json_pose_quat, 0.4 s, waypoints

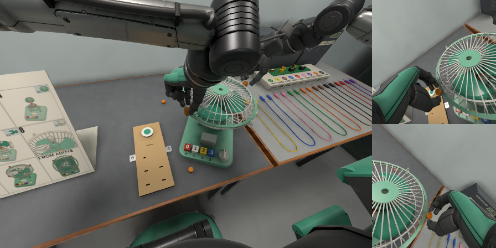R 471 -363 201, 0 0 -100, 99 15 0, 19, tips 15 30 124, 24 64 125, 6 64 125, -9 41 66, -21 39 60. L 396 -122 201, -1 0 -100, -99 -15 0, 20, tips 15 -29 124, 23 -64 126, 6 -64 125, -10 -40 66, -22 -39 60. Base. Camera 154 -26 444, 59 -23 -78, -30 -95 5
{"right": {"position": [0.471, -0.363, 0.201], "rotation": [0.001, 0.652, 0.758, 0.001], "gripper": 0.019, "thumb": [0.015, 0.030, 0.124], "index": [0.024, 0.064, 0.125], "middle": [0.006, 0.064, 0.125], "ring": [-0.009, 0.041, 0.066], "little": [-0.021, 0.039, 0.060]}, "left": {"position": [0.396, -0.122, 0.201], "rotation": [0.000, 0.758, -0.652, -0.003], "gripper": 0.020, "thumb": [0.015, -0.029, 0.124], "index": [0.023, -0.064, 0.126], "middle": [0.006, -0.064, 0.125], "ring": [-0.010, -0.040, 0.066], "little": [-0.022, -0.039, 0.060]}, "base": [0.000, 0.000, 0.000]}

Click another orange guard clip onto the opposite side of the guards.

{"right": {"position": [0.474, -0.355, 0.187], "gripper": 0.011, "thumb": [0.015, 0.033, 0.124], "index": [0.024, 0.058, 0.125], "middle": [0.006, 0.060, 0.125], "ring": [-0.010, 0.041, 0.066], "little": [-0.021, 0.039, 0.059]}, "left": {"position": [0.399, -0.119, 0.187], "gripper": 0.009, "thumb": [0.015, -0.035, 0.124], "index": [0.023, -0.058, 0.126], "middle": [0.006, -0.058, 0.125], "little": [-0.021, -0.039, 0.059]}}
